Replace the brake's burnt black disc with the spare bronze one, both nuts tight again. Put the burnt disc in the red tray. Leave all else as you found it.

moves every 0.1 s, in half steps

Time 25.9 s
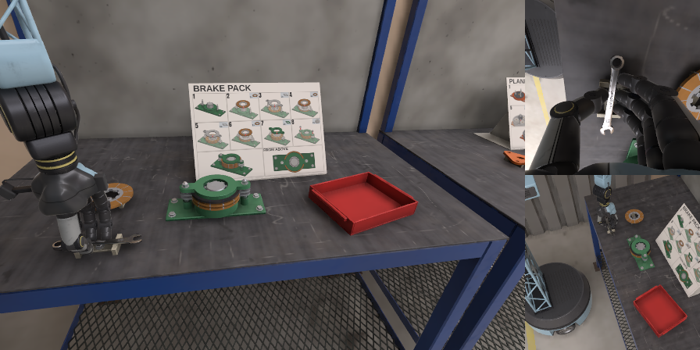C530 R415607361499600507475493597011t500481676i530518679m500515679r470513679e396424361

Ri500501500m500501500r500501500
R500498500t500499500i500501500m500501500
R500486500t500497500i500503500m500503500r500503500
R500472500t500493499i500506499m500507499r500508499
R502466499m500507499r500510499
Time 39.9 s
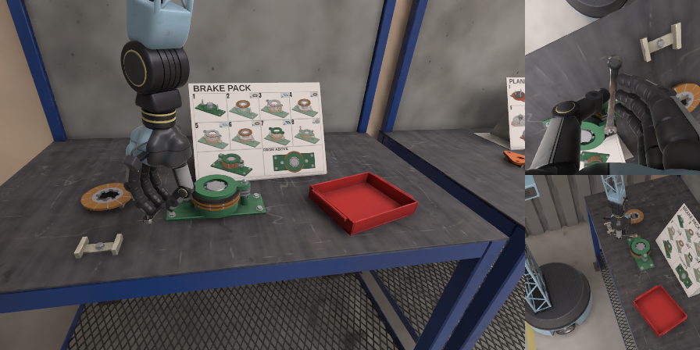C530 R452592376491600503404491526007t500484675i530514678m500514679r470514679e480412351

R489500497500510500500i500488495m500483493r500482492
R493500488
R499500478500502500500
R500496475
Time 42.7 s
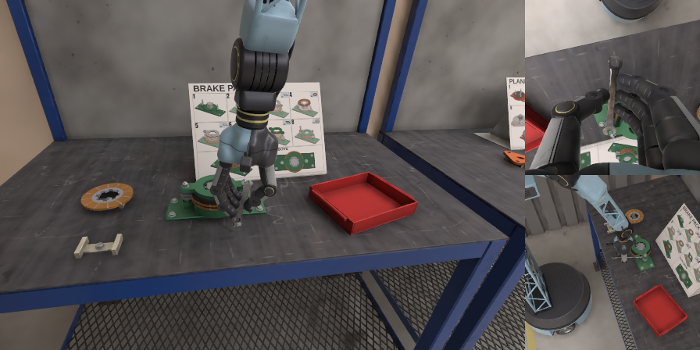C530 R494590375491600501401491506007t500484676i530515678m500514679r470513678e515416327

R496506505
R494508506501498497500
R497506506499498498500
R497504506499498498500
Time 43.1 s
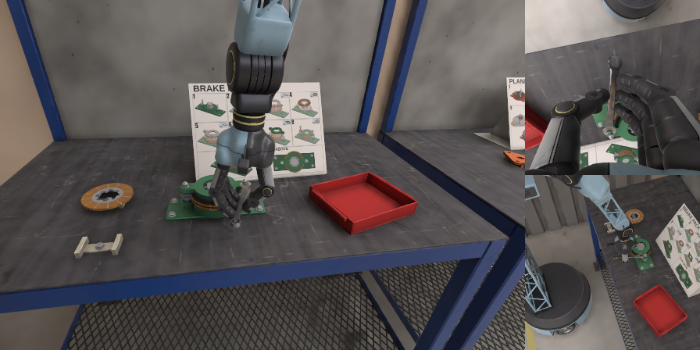C530 R493591376492600501400492504007t500484676i530515678m500514679r470513678e512417330

R498502508
R496502509
R497500511
R499498510
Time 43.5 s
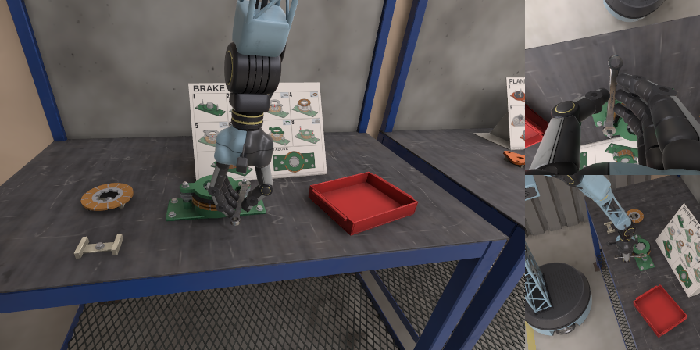C530 R492592378493600500400493504007t500484676i530515678m500514679r470513678e511418331

R499498510
R497500511
R497500511
R499500510
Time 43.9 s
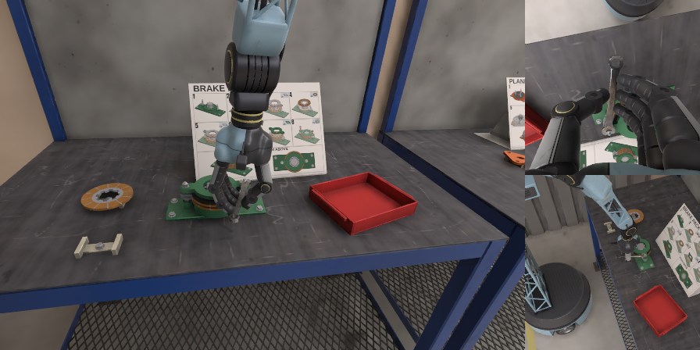C530 R492592380493600500400493504007t500483676i530515678m500514679r470512678e511419332

R499498510
R498500508
hold
R499500503
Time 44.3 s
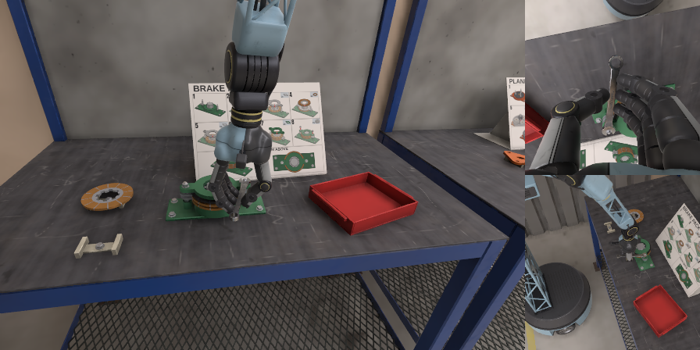C530 R492592382493600500400493504007t500483676i530515678m500514679r470512678e511419332

hold
hold
hold
R507498501500490500500
R514498501500482500500
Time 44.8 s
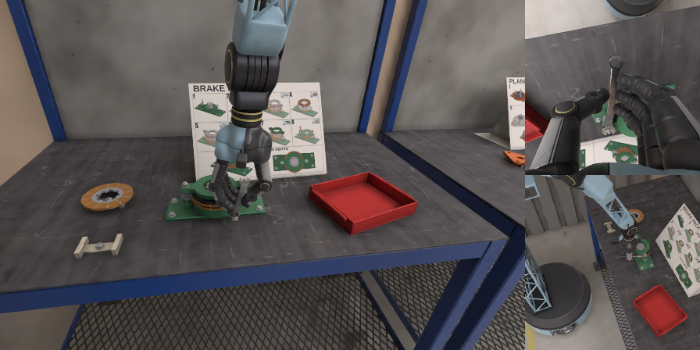C530 R492592382493600500400493504007t500483676i530515678m500514679r470512678e512420332

R519498501500478500500
R519500501500476500500t500522490
R524500502502476499500
R529498502502476499500
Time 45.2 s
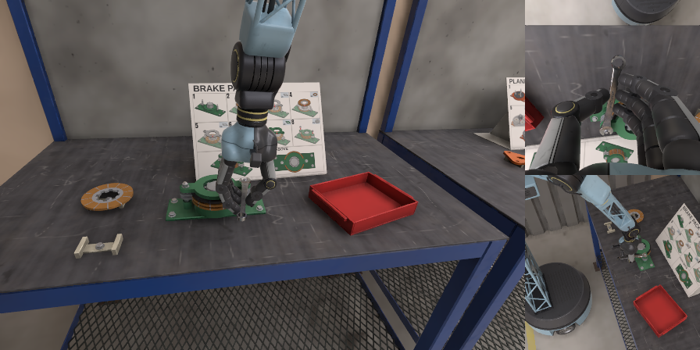C530 R495592382492600499401492486007t500484676i530517679m500514679r470511678e516422329

R532498505502472499500
R534498508502466499500
R536498512502464499500
R536498514502464499500
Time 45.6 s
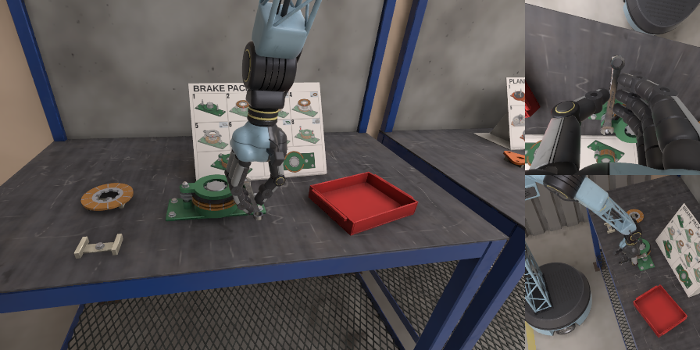C530 R500592383493600498407492465007t500484676i530516678m500514679r470512678e521425325

R531498515500464500500
R530498517502464499500e521524484
R528498517502464499500e519524485
R526500518502464499500e515524489
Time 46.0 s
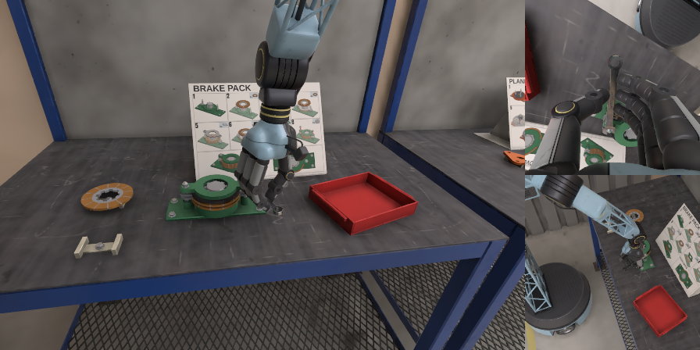C530 R506592385494600496416492446007t500483676i530515678m500513679r470512678e525430321

R524500519500466500500e510522494
R520500519500470500500e509520495
R509500508502488499500e503508498
R498498497502506499500e500498500
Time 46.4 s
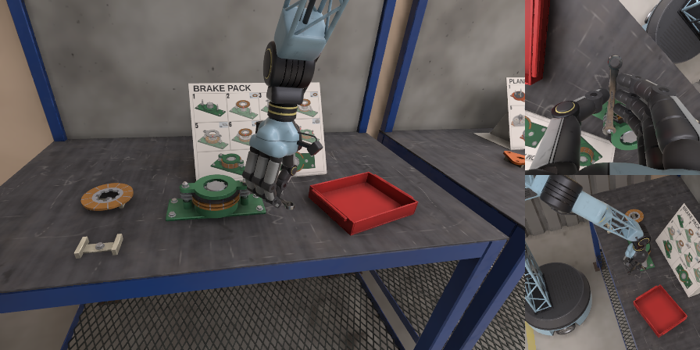C530 R510592389495600495431492428007t500483676i530514678m500513678r470513678e527434320

R500498491
R508498489500506500500
R516500488
R518498487
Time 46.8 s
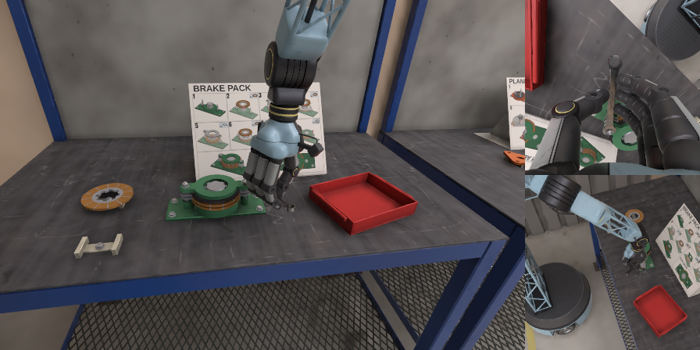C530 R511592387495600495428493431007t500483676i530514678m500513678r470513678e528433319

hold
R505498497
hold
hold
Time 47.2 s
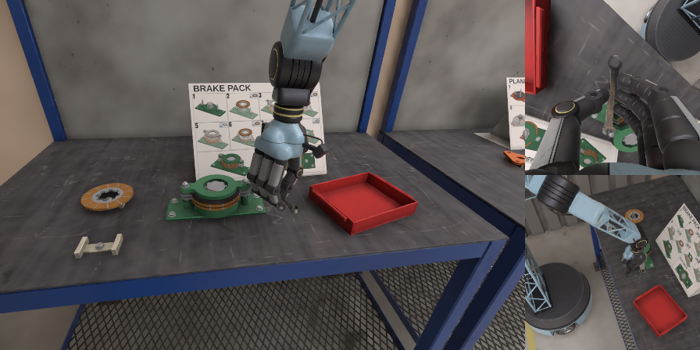C530 R513592386494600495428493431007t500483676i530514678m500513678r470512678e529433317

hold
R506480494
R507464492500502500500
R489464488500514500500
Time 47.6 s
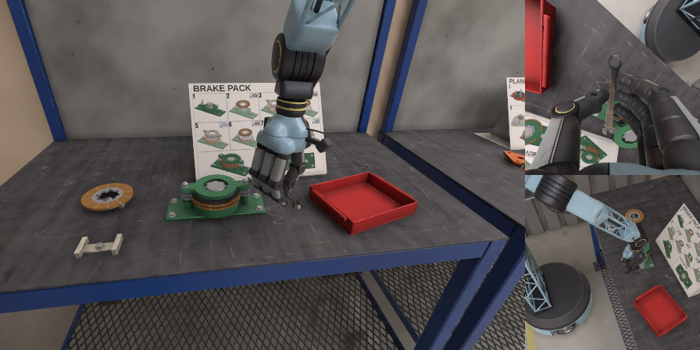C530 R514587385495600495427493432007t500483676i530514678m500513678r470512678e529430316

R459482484500526500500
R439494486500536500500
R435498486499538498500e467468530
R436500483499540498500
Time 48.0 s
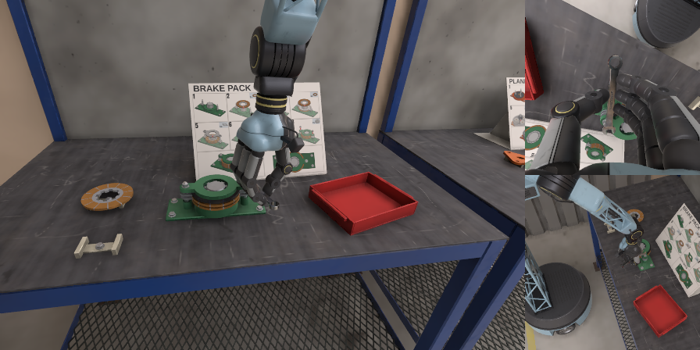C530 R502586382494600497412494453007t500483676i530514678m500513678r470512678e524422320

R436500483500540500500
R434500484500540500500
R434498484498538501500
R434498484498538501500
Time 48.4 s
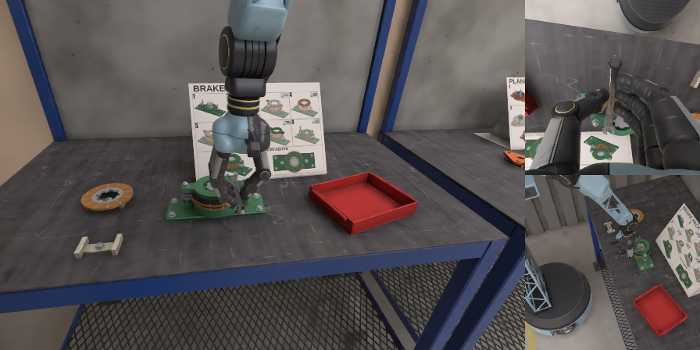C530 R489586379494600498402494479007t500483676i530514678m500513678r470512678e514416328

R436498483500540500500i500489496
R435500482500540500500
R433500483500540500500
R434500484500538500500
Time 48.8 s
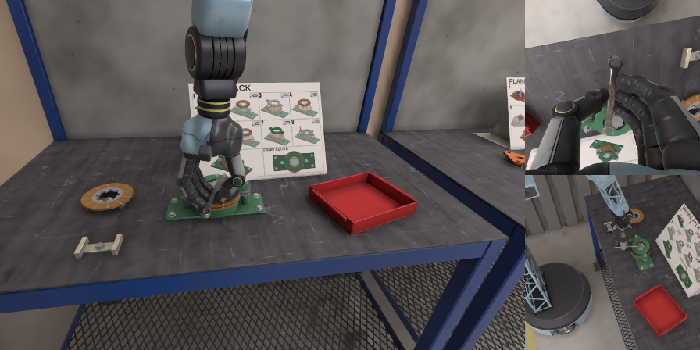C530 R476586376494600501400494507007t500483676i530515678m500513678r470512678e499409338

R436498483500538500500
R434498484499538498500
R435500482497540499500
R434500484500540500500
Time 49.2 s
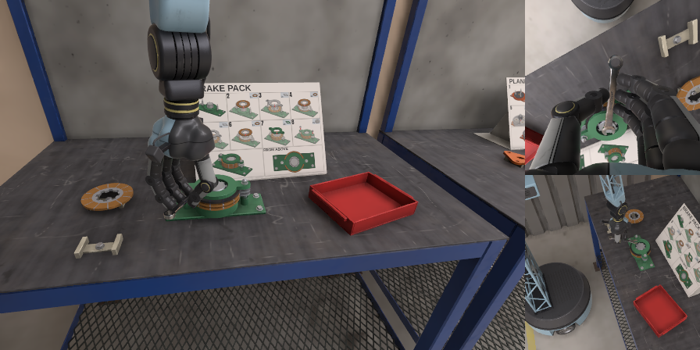C530 R463586373494600502406494534007t500483676i530515678m500513678r470512678e478404348

R435500482500540500500
R434500484500538500500
R434500484499538498500
R436500483499538498500
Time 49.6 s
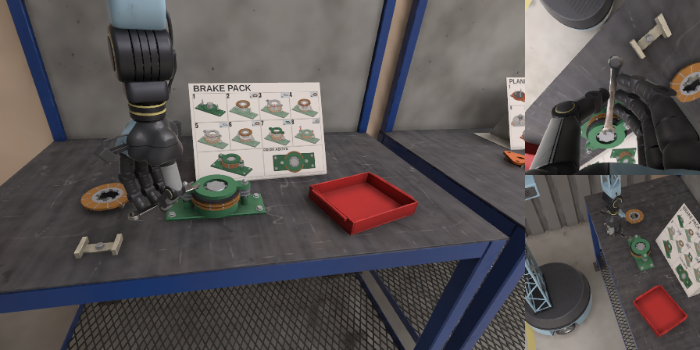C530 R450586369495600504419494559007t500483676i530515678m500513678r470512678e457402355

R436498483500540500500
R435498482500540500500
R436500483500540500500
R434500484500538500500
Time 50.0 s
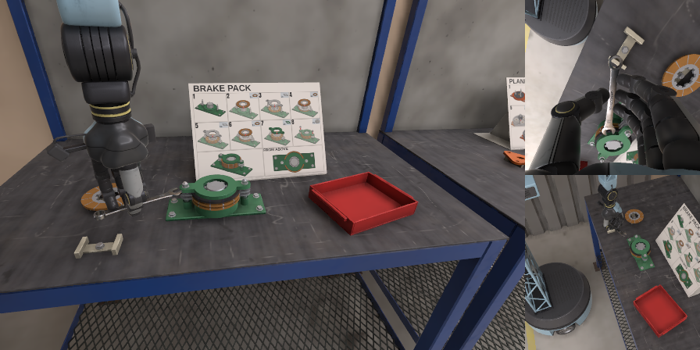C530 R437586366496600505439494579007t500483676i530515678m500513678r470512678e439401357

R436500483500538500500
R434500484500540500500
R433500483500540500500
R433500483500538500500
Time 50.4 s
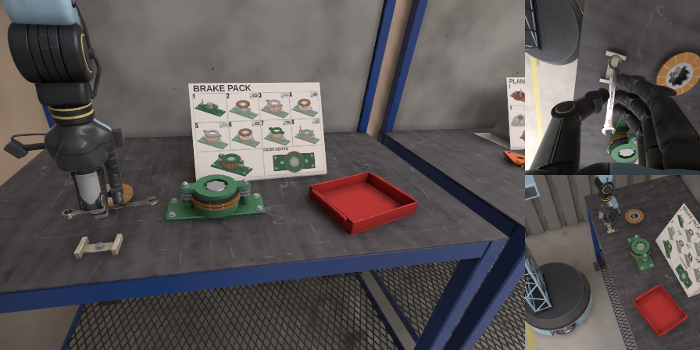C530 R423586363498600506463494593007t500483676i530515678m500513678r470512678e424401358

R438502484500536500500
R454516487500528500500
R470536492500518500500
R486556496500508500500
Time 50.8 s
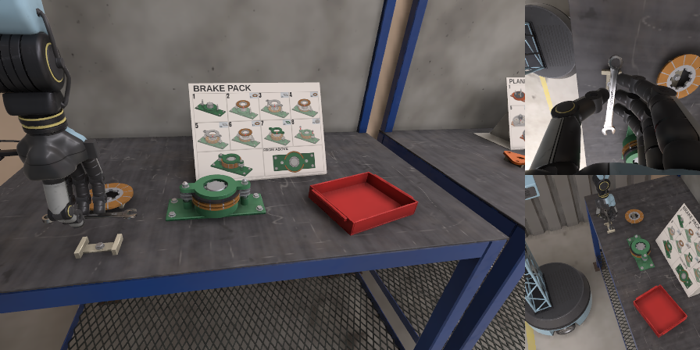C530 R415591361499600506480494598007t500483676i530515678m500513678r470512678e412405358

R496568500
R500564500
R500554500500500500500
R502530499
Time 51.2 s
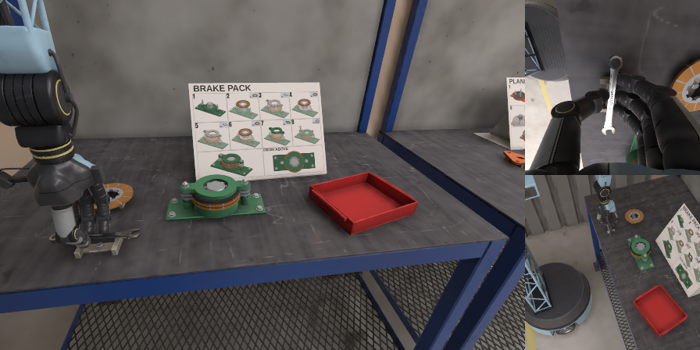C530 R415603361499600506481494598007t500483676i530515678m500513678r470512678e411418363

R500512500
hold
hold
hold
R500500500
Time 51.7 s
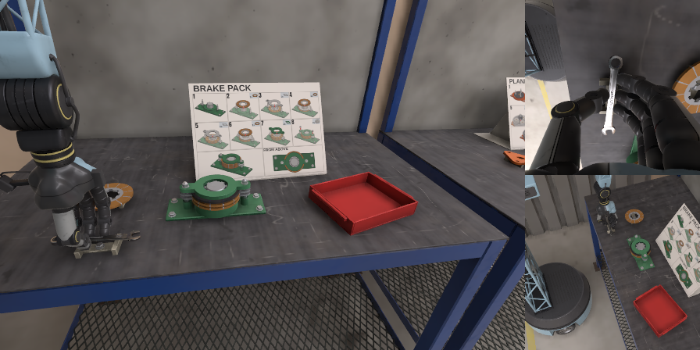C530 R415604361499600506481494598007t500483676i530515678m500513678r470512678e410419363

R500506500500502500500
R500510500
R501510502
R501508502
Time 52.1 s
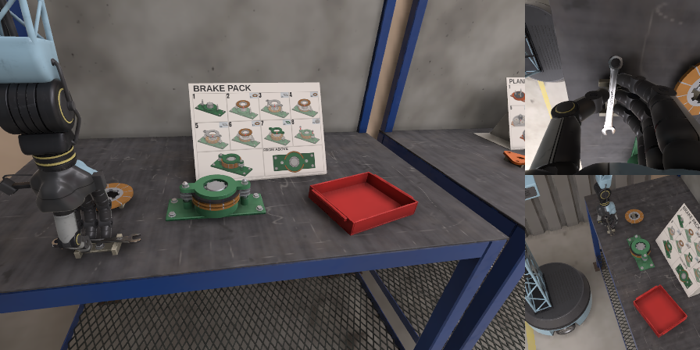C530 R415606361499600506482494598007t500483676i530515678m500513678r470512678e410421364

R500506500
R500506500
hold
hold
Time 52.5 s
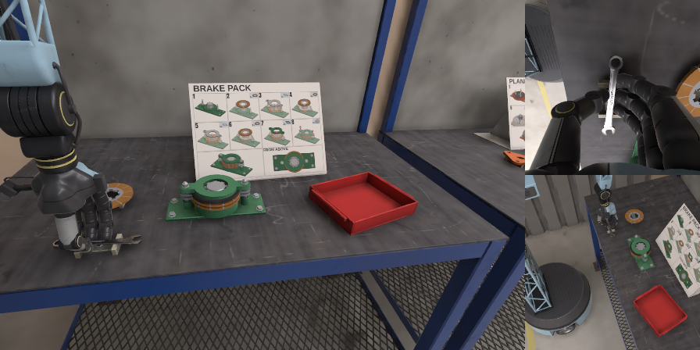C530 R415607361499600506482494598007t500483676i530515678m500513678r470512678e410422364

hold
Rt500513495i500493498m500491496r500491496
Rt500501500i500499500m500499500r500499500
R500500500t500499500i500501500m500501500r500501500
R500496500
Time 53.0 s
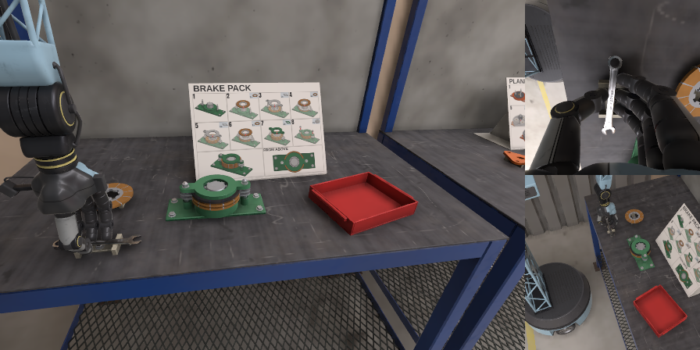C530 R415607361499600506482494598010t500481677i530515678m500514679r470513679e410422364

R500476500t500500499i500501500m500501500r500501500
R505454504i500502500m500501500
R519434517t500496499i500505499m500504499r500504499
R535428529t500493500i500508500m500509500r500509500
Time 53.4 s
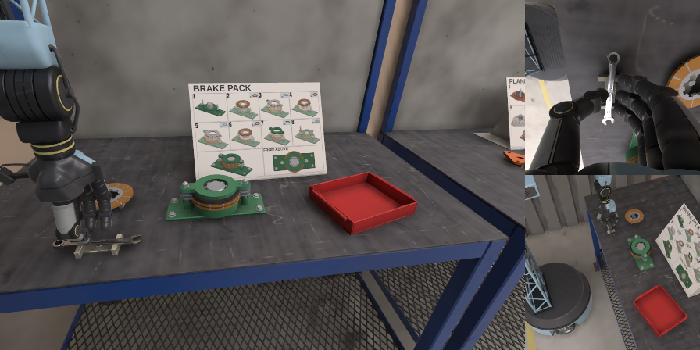C530 R416599362499600506482494598012t500480676i530518678m500516679r470515678e412414362

R549424542t500493500m500508500r500510500
R553428546t500496500r500507500
R546440541r500503500
R533456530
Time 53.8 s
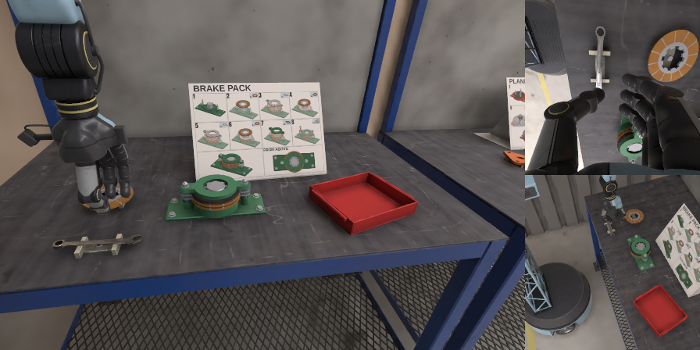C530 R426584371499600506482494598026t500474676i530524678m500524679r470524678e425400357

R519476517
hold
hold
hold
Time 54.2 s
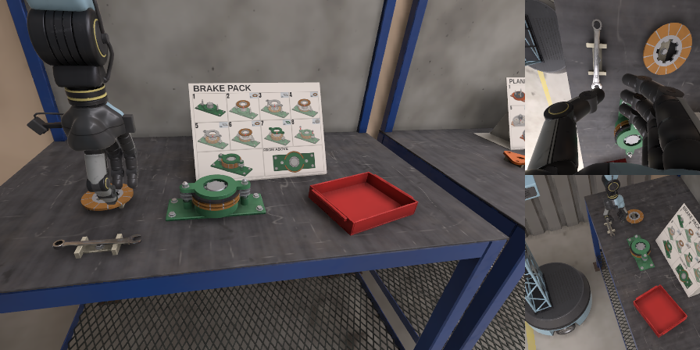C530 R428581373499600506482494598027t500474676i530524678m500524679r470524678e428397356

hold
Rt500496502i500505501m500504501r500505502
Rt500482505i500523504m500519504r500523504
Rt500457506i500557502m500541505r500557502
Rt500442499i500578488m500551500r500578488
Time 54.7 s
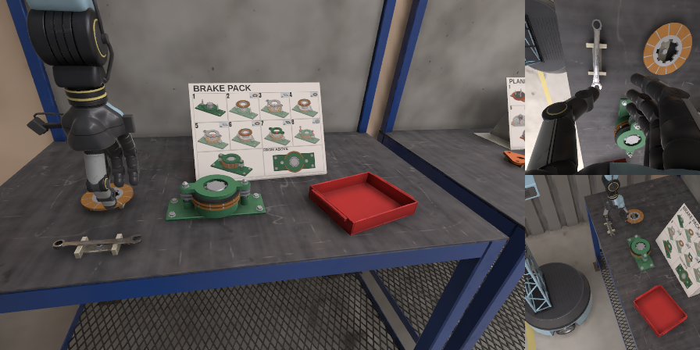C530 R428582373499600506482494598063t500457681i530550684m500544683r470550684e428397356

Rt500451495i500567480m500547495r500567480
Ri500538482r500537482
Rt500486496i500516489r500516489
Rt500494498i500512490r500513490
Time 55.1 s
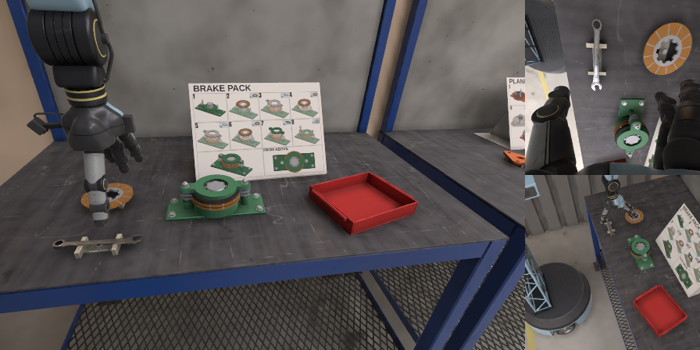C530 R428582373499600506482494598152t500410677i530616664m500589679r470615665e428397356

Rr500509493
R504500503500496500500t500502499m500497499r500506495
R509500509500488500500t500507500m500493500
R516502516498478501500t500509499m500491499
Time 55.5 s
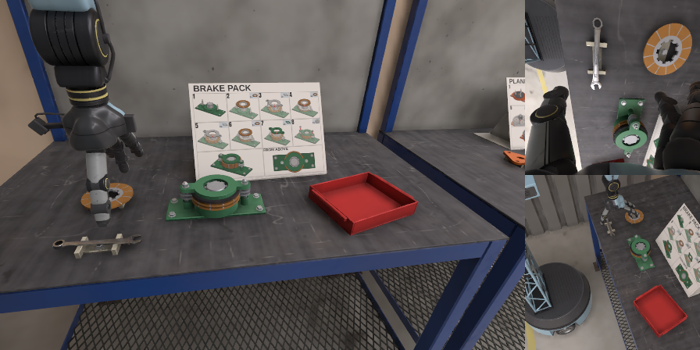C530 R429582373499600506478494597151t500411677i530624657m500586679r470624657e429398356

R523504521498470501500t500510499m500491499
R527504524499466498500t500509499m500490499
R528502526499466498500t500508500m500490500
R527502524499466498500t500507500m500490500
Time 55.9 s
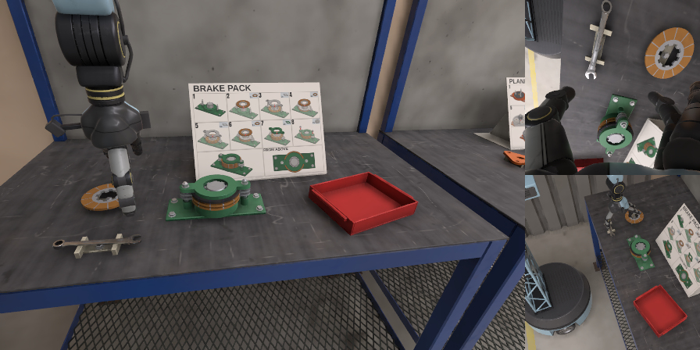C530 R434582378498600505457495590127t500423676i530624657m500573678r470625657e436399356

R527504524500464500500t500507500m500490500
R528504526500464500500t500507500m500489500
R528504526499466498500t500507499m500489500
R525504525499466498500t500508499m500489500
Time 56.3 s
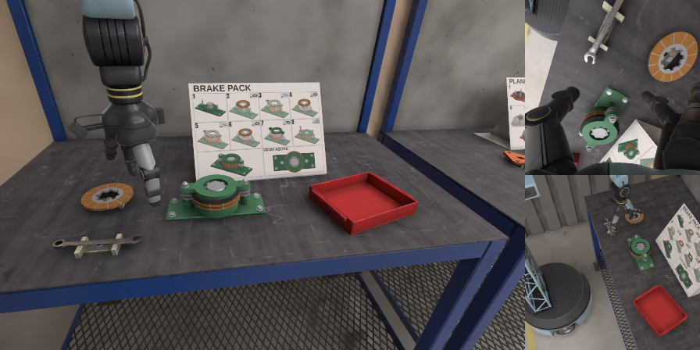C530 R439583383498600503436496576106t500431676i530624657m500560678r470625657e445401356

R526504522500466500500t500508500m500489501
R528502526500464500500t500508500m500488498
R528502526500464500500t500509500m500488492
R528504526499466498500t500509500m500489488
